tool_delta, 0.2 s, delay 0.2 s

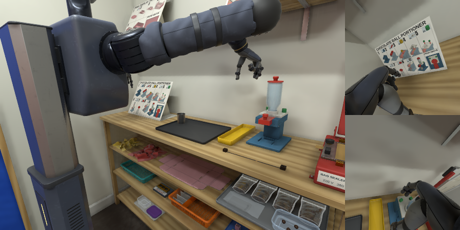R 353 45 850, -2 99 16, 99 0 13, 75, tips 15 1 125, 24 92 125, 7 92 125, -10 40 66, -22 39 59. L -303 100 1163, 0 100 1, -31 1 -95, 72, tips 15 12 123, 15 -105 123, 6 -44 74, -10 -40 66, -21 -39 60. Base. Camera 348, -1 25 97, 100 4 0

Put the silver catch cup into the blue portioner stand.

R562442540507527477499t500500500i500500500m500500500r500500500l500499500 L500500500500500500501t500501499i500500500m500500499r500500500l500500500 B500500500
